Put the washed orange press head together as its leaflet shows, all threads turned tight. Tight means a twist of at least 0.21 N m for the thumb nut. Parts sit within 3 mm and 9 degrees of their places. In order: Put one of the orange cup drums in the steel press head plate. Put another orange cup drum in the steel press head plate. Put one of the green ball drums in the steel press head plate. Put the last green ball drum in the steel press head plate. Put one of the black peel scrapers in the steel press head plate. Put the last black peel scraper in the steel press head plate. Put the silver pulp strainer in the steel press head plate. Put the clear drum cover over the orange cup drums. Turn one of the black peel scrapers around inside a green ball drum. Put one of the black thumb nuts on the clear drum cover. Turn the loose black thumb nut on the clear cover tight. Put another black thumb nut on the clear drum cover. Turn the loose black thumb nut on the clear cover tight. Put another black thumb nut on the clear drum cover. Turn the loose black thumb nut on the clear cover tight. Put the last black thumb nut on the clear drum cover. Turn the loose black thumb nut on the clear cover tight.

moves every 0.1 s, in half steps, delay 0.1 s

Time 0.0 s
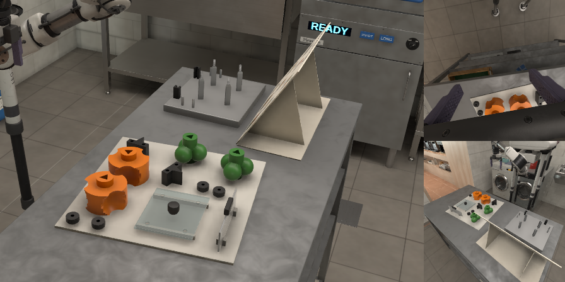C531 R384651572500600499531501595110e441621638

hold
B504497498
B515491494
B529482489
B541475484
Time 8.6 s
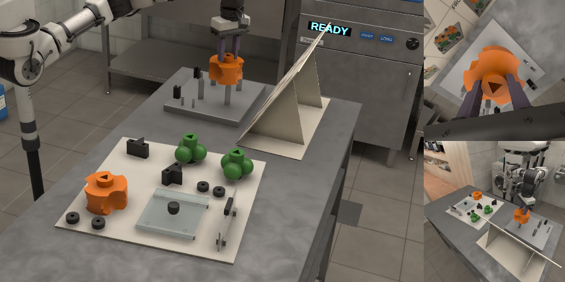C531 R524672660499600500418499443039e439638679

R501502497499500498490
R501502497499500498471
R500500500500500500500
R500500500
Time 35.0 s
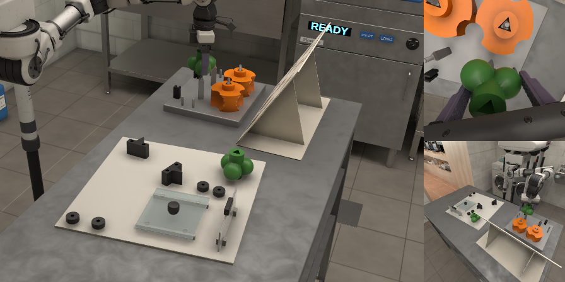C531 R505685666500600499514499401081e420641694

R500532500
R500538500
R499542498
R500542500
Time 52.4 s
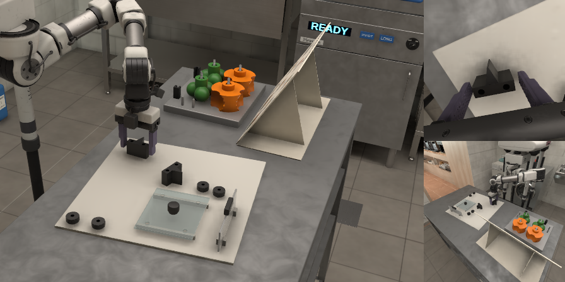C531 R462712589500600499591499459077e442640677

R500500500500500500460
hold
R500500500500500500460
R500500500500500500490
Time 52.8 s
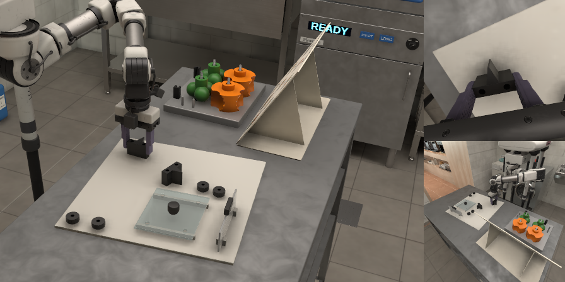C531 R462712589500600499591499459060e442640677

R500500500500500500490
R500500500500500500490
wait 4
R505480507
R511460517
R523450545
R533454569
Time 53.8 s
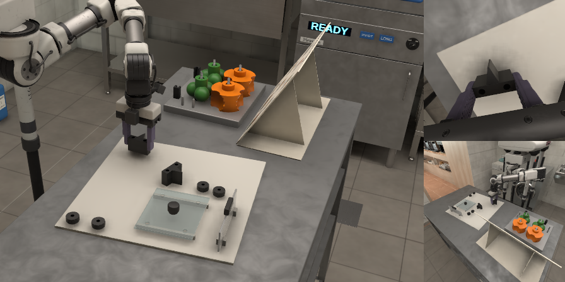C531 R463708591500600499591499459060e440638679

R543458584500498500500
R546460588e443504544
R547464589
R547466589500498500500
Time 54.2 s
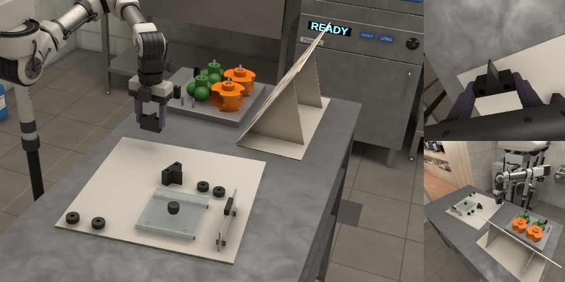C531 R471699607500600499592499460060e428637688

R545466590
R545466590
R547466589502498499500
R548468591
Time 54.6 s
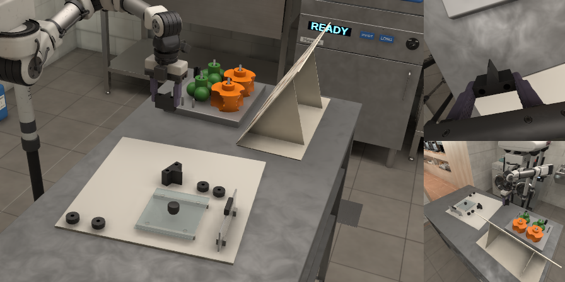C531 R481692625500600498592499461060e419638693

R548474591
R548486591499498498500e487514511
R543512584
R536536572
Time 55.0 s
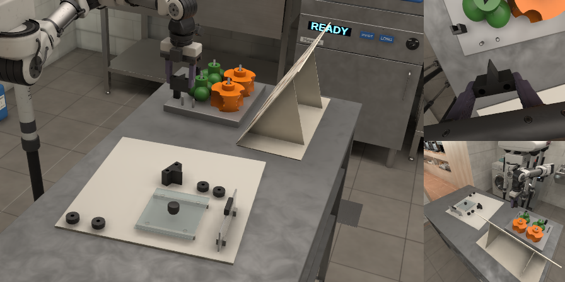C531 R490686644501600499592499462060e415638696

R523546545
R511542519
R501526504502500499500
hold
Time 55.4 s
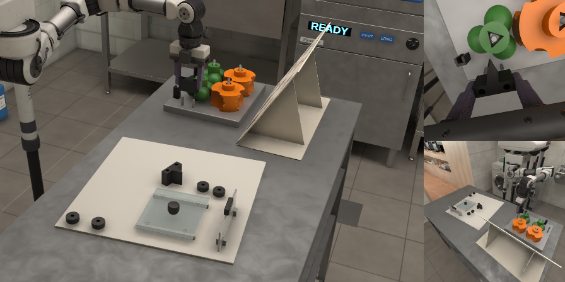C531 R496694655501600499593499462060e415644697

R499500498
hold
hold
hold
R499506498
